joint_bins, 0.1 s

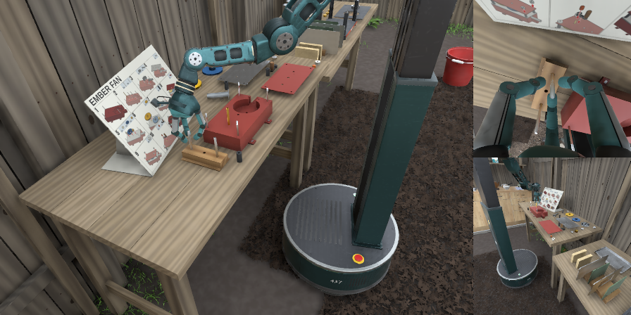R joints -26 37 54 28 -60 134, 553 285 907, 1 1 -100, -42 -91 -1, 25, tips 0 -21 153, 18 10 153, -18 10 153. Torso joints 788. Base. Camera 161 1105 1543, 22 -74 -64, -97 -23 -6

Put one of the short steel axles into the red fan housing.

128 128 128 128 128 128 27 128 130 128 126 127 128 130 127 128 128 128 128 128
